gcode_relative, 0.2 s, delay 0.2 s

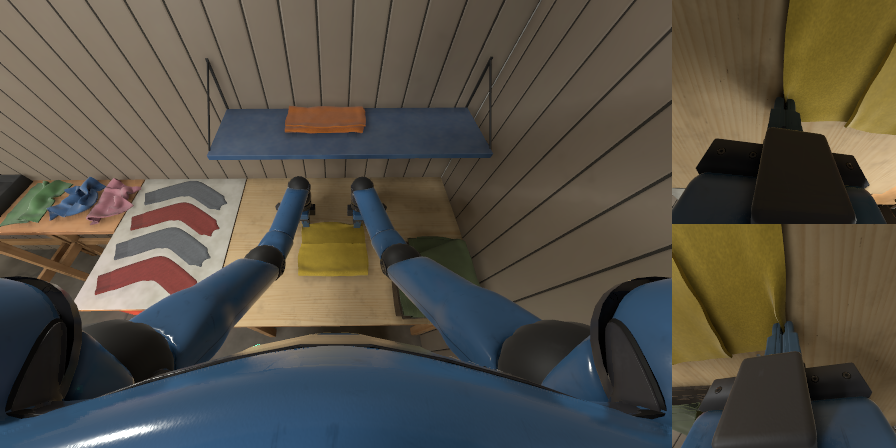R 607 -90 15, -4 0 -100, 100 0 -4, 5. L 610 127 15, -4 0 -100, -100 1 4, 3. Base. Head 0 58. Camera 98 0 828, 53 0 -85, 0 -100 0

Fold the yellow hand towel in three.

T1 G91 G1 X-3.8 Y-1.1 Z16.0 A-0.3 B-1.8 C0.1 S1.8
T2 G91 G1 X-5.2 Y-1.9 Z15.8 A-0.1 B-1.9 C0.5 S1.8
